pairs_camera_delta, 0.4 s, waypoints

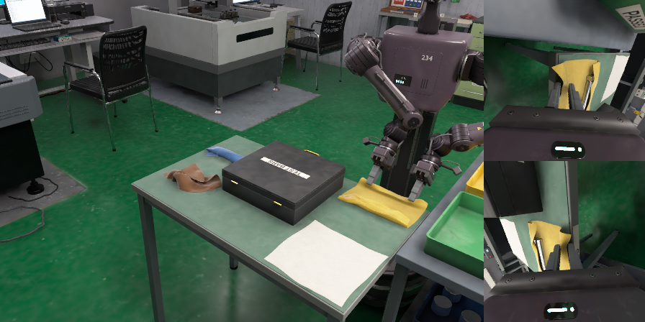R 467 78 1477, -46 89 -8, 50 32 80, 16. L 581 129 1386, -46 88 -7, -49 -33 -81, 15. Base. Camera 797, 1 -88 -48

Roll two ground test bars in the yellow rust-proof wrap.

R: position x=+3 y=+1 z=+5 grip=-9 | L: position x=+4 y=+1 z=+6 rotation rx=-0.2 ry=+0.1 rz=-0.1 grip=-9 | base forward=+0 left=+0 turn_left=+0.0
